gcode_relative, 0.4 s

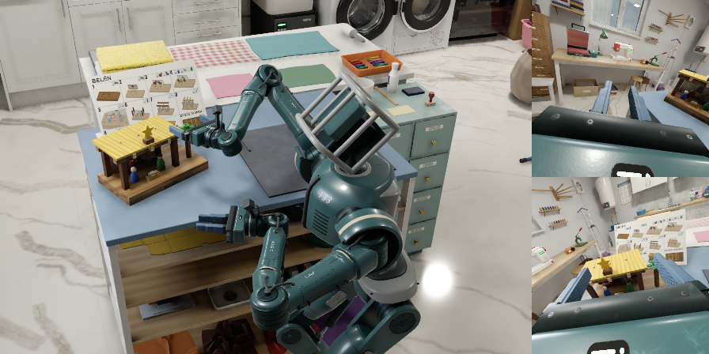R 455 -385 279, 54 -84 -7, -84 -54 -3, 110. L 455 13 183, 97 -26 0, -26 -97 -1, 30. Base. Camera 535 1368 1225, -16 -82 -55, -98 19 0

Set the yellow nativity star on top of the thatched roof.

M2
